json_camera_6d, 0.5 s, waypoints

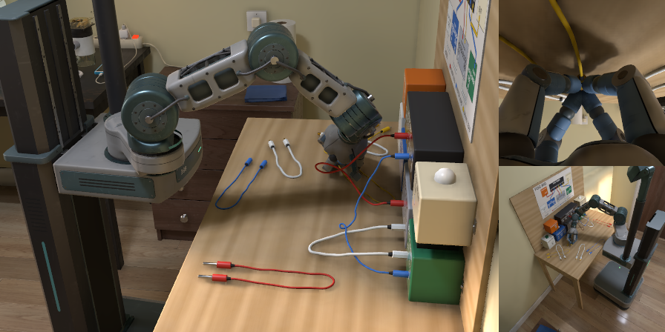R 223 -23 1614, -7 33 94, -79 -59 15, 3, tips 0 -14 153, 13 0 153, 0 8 151, -8 0 151. Base. Camera 1551, -5 -88 -47
{"arm": {"position": [0.223, -0.023, 1.614], "rotation": [-0.604, 0.737, -0.304, -0.794, -0.589, 0.151], "gripper": 0.003, "thumb": [0.000, -0.014, 0.153], "index": [0.013, 0.000, 0.153], "middle": [0.000, 0.008, 0.151], "ring": [-0.008, 0.000, 0.151]}, "base": [0.000, 0.000, 0.000]}

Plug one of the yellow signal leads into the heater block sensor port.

{"arm": {"position": [0.169, -0.055, 1.558], "rotation": [-0.755, 0.642, -0.131, -0.644, -0.689, 0.333], "gripper": 0.000, "thumb": [0.000, -0.008, 0.150], "index": [-0.001, 0.000, 0.145], "middle": [0.000, 0.000, 0.146], "ring": [0.000, 0.000, 0.146]}, "base": [0.000, 0.000, 0.001]}
